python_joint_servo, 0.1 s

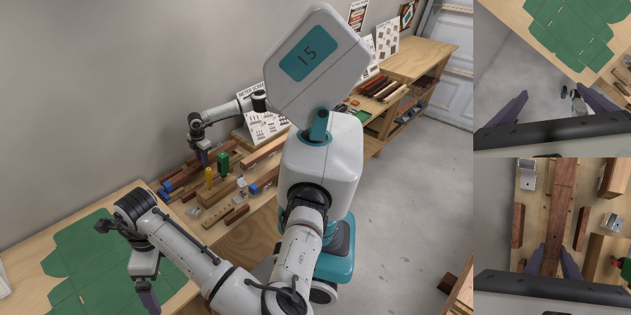R joints 81 30 -95 63 -94 81 -28, 572 -250 73, -3 -5 -100, -88 47 0, 38. L joints 4 110 13 105 114 -101 38, 346 455 358, 0 0 -100, 33 -94 0, 128. Torso joints 356. Base. Camera 63 718 1020, 25 -72 -64, -95 -32 -1
right.servo_j([1.417, 0.530, -1.666, 1.098, -1.637, 1.408, -0.495])
right.gripper.move(0.038)
left.servo_j([0.070, 1.917, 0.234, 1.828, 1.987, -1.761, 0.666])
left.gripper.move(0.128)
torso.move(0.356)
base.move(0.000, 0.000, 0.000)

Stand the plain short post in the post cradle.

right.servo_j([1.403, 0.527, -1.669, 1.093, -1.643, 1.395, -0.496])
right.gripper.move(0.028)
left.servo_j([0.072, 1.915, 0.233, 1.828, 1.986, -1.762, 0.666])
